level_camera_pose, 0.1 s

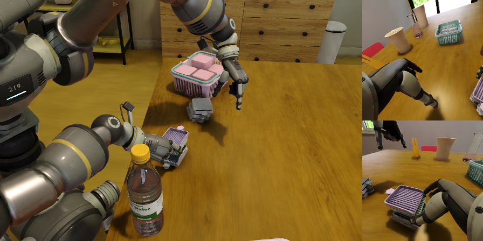R -37 562 596, 27 78 56, 92 -4 -39, 41, tips 13 3 104, 13 75 105, 5 38 52, -9 36 47, -18 35 42. L 129 458 687, -25 95 -21, -69 -1 73, 52, tips 13 5 105, 13 -83 106, 5 -37 62, -8 -34 55, -18 -33 50. Camera 626, 0 61 79, 100 0 0
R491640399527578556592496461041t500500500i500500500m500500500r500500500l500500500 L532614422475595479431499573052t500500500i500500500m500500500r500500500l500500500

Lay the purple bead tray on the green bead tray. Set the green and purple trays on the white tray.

R491641399526578557592497462025t500513500i500487500m500500501 L532614422476595479431499573052i500501500
